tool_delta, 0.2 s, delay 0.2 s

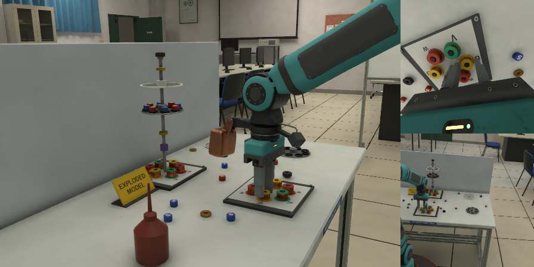R 141 325 798, 0 100 0, -60 0 -80, 34. Camera 358, 0 23 97, 100 2 0

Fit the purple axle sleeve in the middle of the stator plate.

R495494438500500501500
